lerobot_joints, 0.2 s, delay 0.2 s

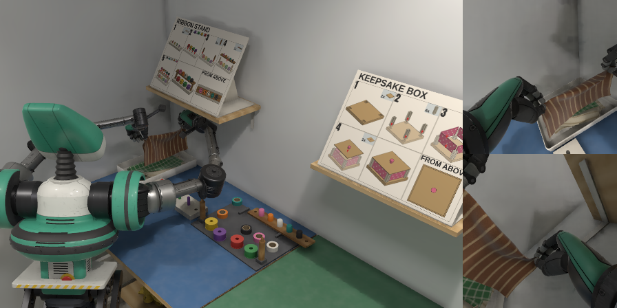R joints 95 58 -63 71 121 -32 -53, 765 -309 209, 62 26 -74, 55 53 65, 0, tips 15 44 123, 20 56 126, 3 54 124, -13 50 122, -28 52 109. L joints 126 -13 -89 61 56 -95 111, 630 -160 216, 32 -15 -94, -79 -59 -18, 0, tips 17 -43 122, 21 -57 125, 4 -54 124, -13 -51 122, -27 -53 109. Torso joints 113. Base. Camera -1283 -538 1165, 88 1 -47, 1 -100 1
{"right_j1.pos": 94.9, "right_j2.pos": 58.1, "right_j3.pos": -63.0, "right_j4.pos": 71.4, "right_j5.pos": 120.8, "right_j6.pos": -32.5, "right_j7.pos": -53.3, "right_grip.pos": 0, "right_thumb_x.pos": 15.1, "right_thumb_y.pos": 44.0, "right_thumb_z.pos": 122.6, "right_index_x.pos": 20.5, "right_index_y.pos": 56.2, "right_index_z.pos": 125.5, "right_middle_x.pos": 3.5, "right_middle_y.pos": 54.3, "right_middle_z.pos": 124.4, "right_ring_x.pos": -12.7, "right_ring_y.pos": 50.0, "right_ring_z.pos": 121.5, "right_little_x.pos": -27.8, "right_little_y.pos": 52.2, "right_little_z.pos": 108.9, "left_j1.pos": 125.6, "left_j2.pos": -13.1, "left_j3.pos": -89.3, "left_j4.pos": 60.6, "left_j5.pos": 56.0, "left_j6.pos": -95.4, "left_j7.pos": 110.8, "left_grip.pos": 0, "left_thumb_x.pos": 16.8, "left_thumb_y.pos": -43.4, "left_thumb_z.pos": 121.9, "left_index_x.pos": 20.7, "left_index_y.pos": -57.2, "left_index_z.pos": 125.1, "left_middle_x.pos": 3.8, "left_middle_y.pos": -54.1, "left_middle_z.pos": 124.2, "left_ring_x.pos": -12.7, "left_ring_y.pos": -51.2, "left_ring_z.pos": 121.8, "left_little_x.pos": -27.2, "left_little_y.pos": -52.9, "left_little_z.pos": 109.2, "t1.pos": 113.1, "forward.pos": 0.0, "left.pos": 0.0, "turn_left.pos": 0.0}

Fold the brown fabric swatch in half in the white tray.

{"right_j1.pos": 92.9, "right_j2.pos": 59.3, "right_j3.pos": -63.0, "right_j4.pos": 72.2, "right_j5.pos": 120.7, "right_j6.pos": -32.9, "right_j7.pos": -53.6, "right_grip.pos": 0, "right_thumb_x.pos": 16.8, "right_thumb_y.pos": 57.3, "right_thumb_z.pos": 117.3, "right_index_x.pos": 19.8, "right_index_y.pos": 44.2, "right_index_z.pos": 120.7, "right_middle_x.pos": 4.0, "right_middle_y.pos": 51.4, "right_middle_z.pos": 123.4, "right_ring_x.pos": -12.7, "right_ring_y.pos": 50.0, "right_ring_z.pos": 121.5, "right_little_x.pos": -27.7, "right_little_y.pos": 52.1, "right_little_z.pos": 108.9, "left_j1.pos": 123.6, "left_j2.pos": -14.4, "left_j3.pos": -90.1, "left_j4.pos": 60.6, "left_j5.pos": 55.2, "left_j6.pos": -95.7, "left_j7.pos": 112.9, "left_grip.pos": 0, "left_thumb_x.pos": 16.6, "left_thumb_y.pos": -55.3, "left_thumb_z.pos": 116.8, "left_index_x.pos": 20.3, "left_index_y.pos": -47.4, "left_index_z.pos": 121.4, "left_middle_x.pos": 4.2, "left_middle_y.pos": -50.4, "left_middle_z.pos": 122.5, "left_ring_x.pos": -12.7, "left_ring_y.pos": -51.1, "left_ring_z.pos": 121.8, "left_little_x.pos": -27.1, "left_little_y.pos": -52.9, "left_little_z.pos": 109.2, "t1.pos": 113.1, "forward.pos": 0.1, "left.pos": 0.1, "turn_left.pos": 0.0}
